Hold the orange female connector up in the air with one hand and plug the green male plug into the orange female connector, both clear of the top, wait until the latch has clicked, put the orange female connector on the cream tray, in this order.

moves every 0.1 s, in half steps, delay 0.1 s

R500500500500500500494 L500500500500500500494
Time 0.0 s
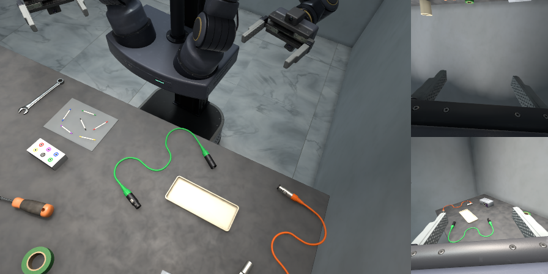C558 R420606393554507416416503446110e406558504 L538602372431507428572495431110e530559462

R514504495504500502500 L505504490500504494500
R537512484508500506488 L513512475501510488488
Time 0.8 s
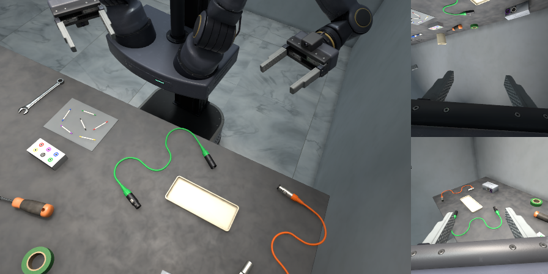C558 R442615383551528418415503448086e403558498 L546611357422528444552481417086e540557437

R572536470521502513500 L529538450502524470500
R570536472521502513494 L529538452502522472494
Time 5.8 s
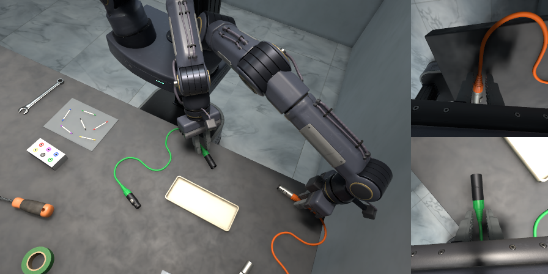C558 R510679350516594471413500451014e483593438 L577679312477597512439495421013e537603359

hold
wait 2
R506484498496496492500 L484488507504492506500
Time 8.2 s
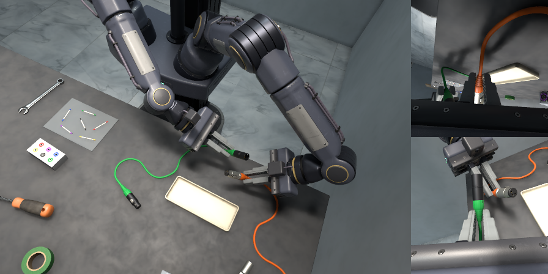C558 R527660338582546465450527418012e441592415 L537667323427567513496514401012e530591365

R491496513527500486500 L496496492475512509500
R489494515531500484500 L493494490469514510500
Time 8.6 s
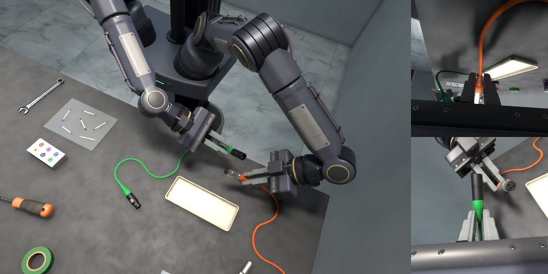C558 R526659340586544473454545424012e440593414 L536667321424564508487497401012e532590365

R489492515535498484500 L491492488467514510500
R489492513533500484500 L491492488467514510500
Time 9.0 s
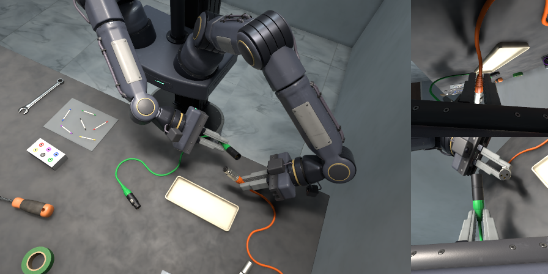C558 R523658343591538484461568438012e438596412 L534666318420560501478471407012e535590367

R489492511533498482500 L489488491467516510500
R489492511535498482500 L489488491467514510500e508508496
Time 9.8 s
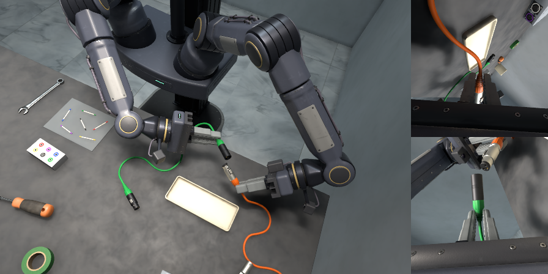C558 R519655346599516500484597479012e431605407 L530662314411545494467428439012e540592367

R488490505533500482500 L488486499467514510500
R488492505533500482500 L488484499467514510500
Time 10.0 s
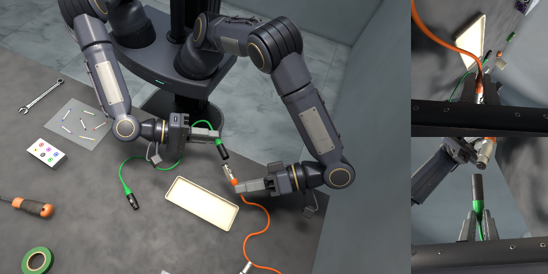C558 R518654346599510502490599492012e430607406 L529661313409541494467420450012e541593367

R488492505531498484500 L490486499471514510500
R492492502523498489500 L492490498476512507500e518510501
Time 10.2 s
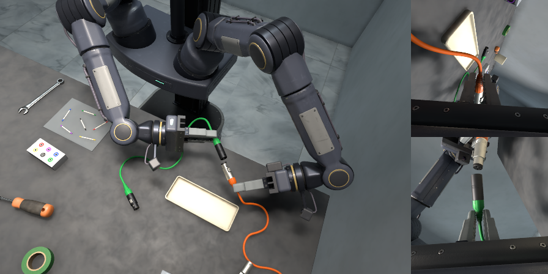C558 R516653347600503502497600504012e428609405 L528659313407537494468413462012e542593367

R496494498514500493500 L494492500e516506503
R502496496
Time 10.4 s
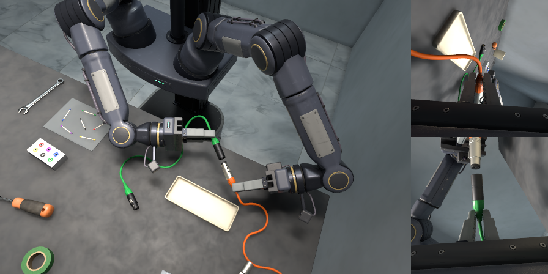C558 R515653346600499503501599513012e427611404 L527658312406533496469409472012e543594367

R502500496 L498496504500500500500
R502500498 L500498502
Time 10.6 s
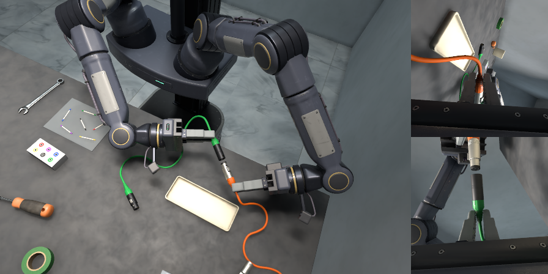C558 R516652346600497503502599516012e427612404 L527658312406533496469409473012e544594367

L500498502
hold
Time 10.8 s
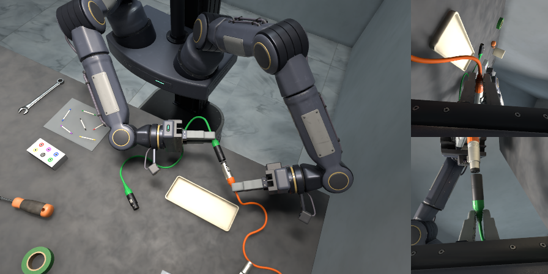C558 R516653345600497503502599515012e428613404 L527658312406533496469409473012e544594367

R500498502
hold
hold
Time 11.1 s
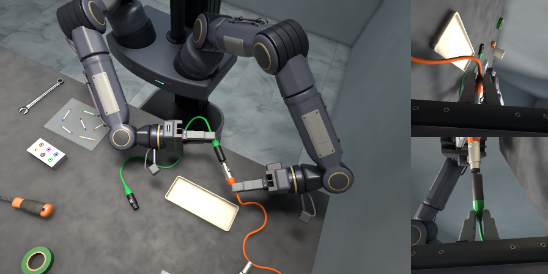C558 R516653345600497503502599515012e428613404 L527658312406533496469409473012e544594367

R500498500500498500500
R500496496
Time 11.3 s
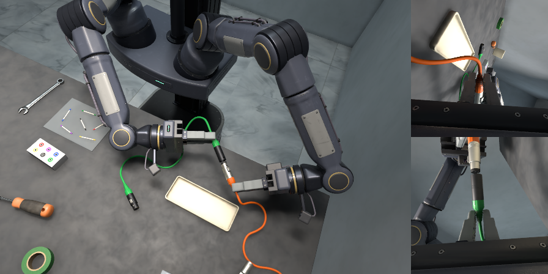C558 R516653345600497503502599515012e428613404 L527658312406533496469409473012e544594367

R502496496
R502496498
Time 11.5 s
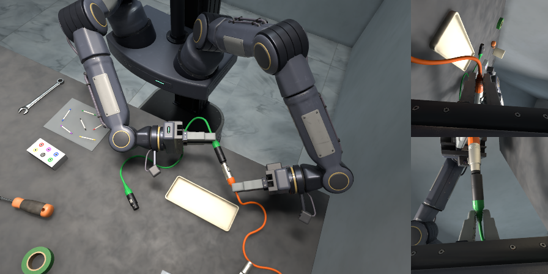C558 R516652344600497504502599516012e429614404 L527658312406533496469409473012e544594367

R502498500
R500498498
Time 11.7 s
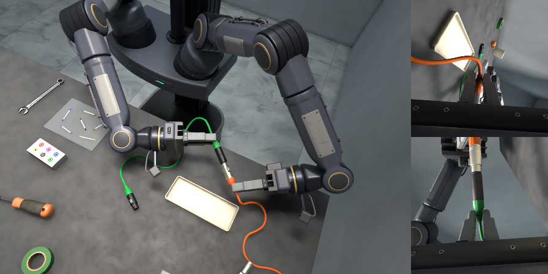C558 R516652344600497504502599516012e429614403 L527658312406533496469409473012e544594367

R500498496
R502500496500500498500
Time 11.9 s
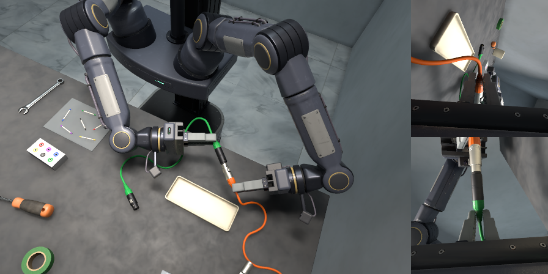C558 R516652343600498504502599516012e429615403 L527658312406533495469409473012e544594367

hold
hold
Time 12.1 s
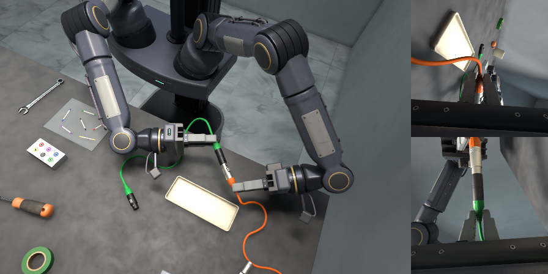C558 R517653343600497504503599516012e430616403 L527658312406533496469409473012e544594367

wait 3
R500498500 L498498506
R502498496 L496496508
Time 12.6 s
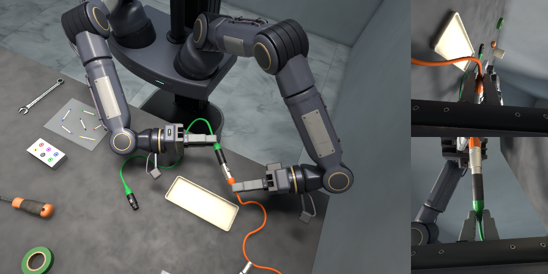C558 R517653343600497504503599516012e430616403 L527658312406533496469409473012e544594367

R504498494 L495496510
R504500492 L495496512
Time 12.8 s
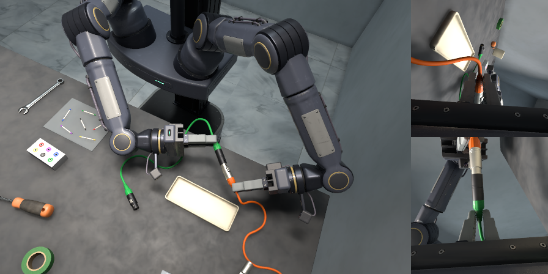C558 R517653343600496505503599516012e430617403 L527658312406533495470409473012e544593367

R504500492 L493496514500502500500
R503500490 L493496516
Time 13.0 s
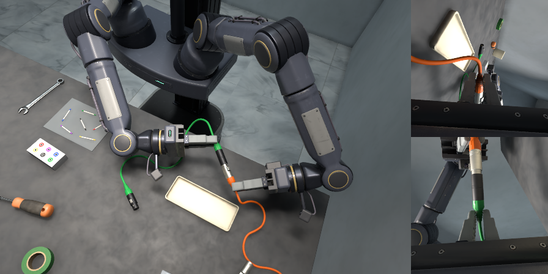C558 R517653342600496505503599516012e431617403 L527658313406533494469409473012e544593368

R503500488 L491496519
R503500484500506502500 L489496521
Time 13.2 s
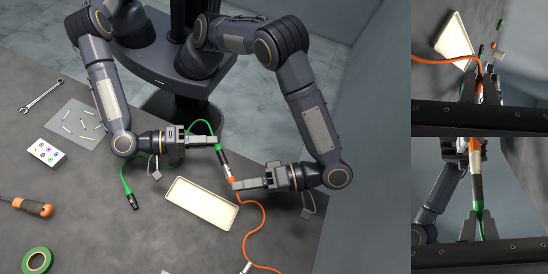C558 R517653342600496506503599516012e431618402 L527658313406534493469409474012e544592368

R505500482 L487496521
R505500484 L489496521
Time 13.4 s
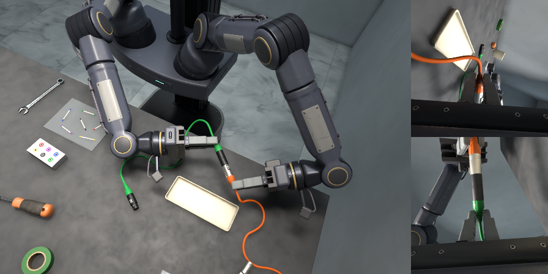C558 R517653342600496507502599516012e432619402 L527658313406534493469409474012e544591369

R505500484 L489496521
hold
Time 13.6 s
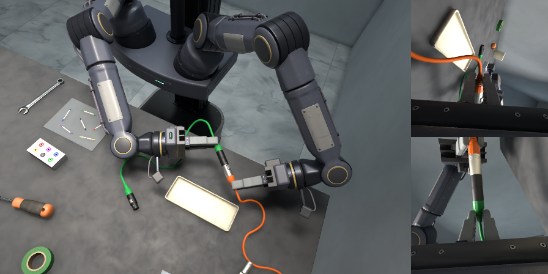C558 R518653342600497507502599516012e432619402 L527658313406534492469409474012e544591369

hold
hold
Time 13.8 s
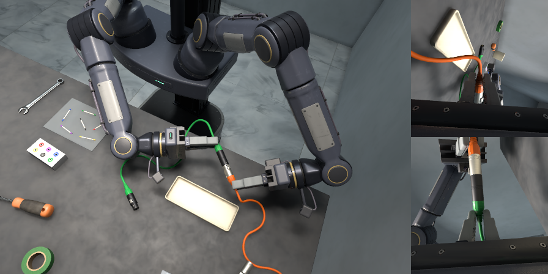C558 R518653342600496508502599516012e432620402 L527658313406534492469409474012e544591369

R503498488 L489498517
R502498492 L491498511
R498498496 L492498506
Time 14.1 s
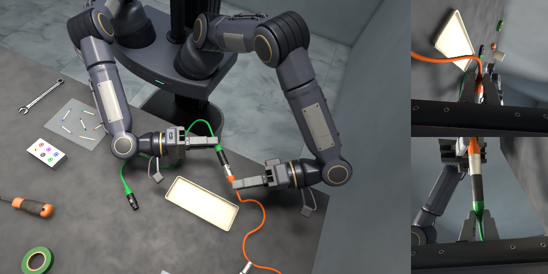C558 R518653342600497507502599516012e432619402 L527658314406534492469409474012e544591369

R498498500500506500522 L496498504
R498496502 L498498504
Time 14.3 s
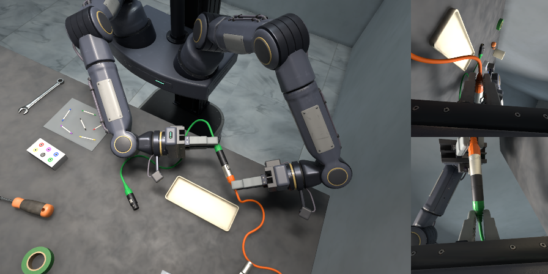C558 R517653342600497505502599516012e431618403 L526658313406534494469409474012e544592368

hold
hold
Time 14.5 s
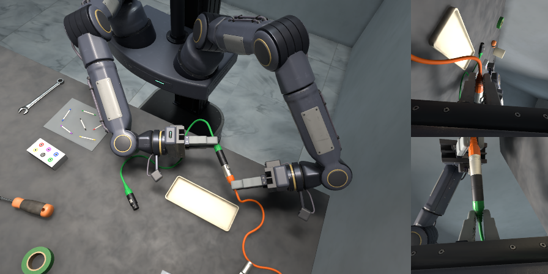C558 R517653342600497504502599516012e431617403 L526658313406533495469409473012e544592368

hold
hold
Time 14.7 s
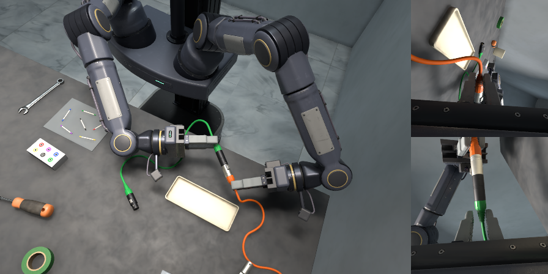C558 R517653342600497504502599516027e431617403 L526658313406533495469409474012e544592368

R498500502
R486500501
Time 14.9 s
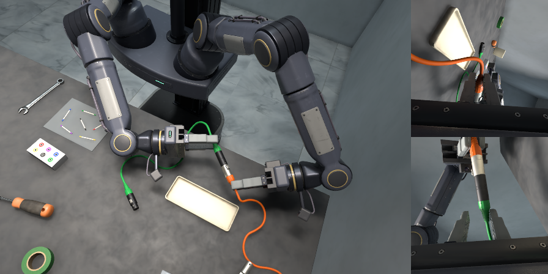C558 R517653341600497504502599516034e431617403 L526658314406533496469409474012e544592368

R470500500
R448498501
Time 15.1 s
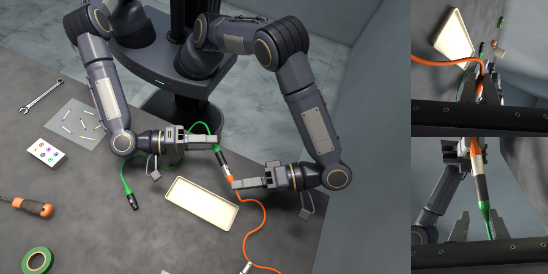C558 R516653341600497504502599516034e430617403 L526658314406533496469409473012e544592368

R438498502e472492502 L498498502
R446498501 L496498500506496494500
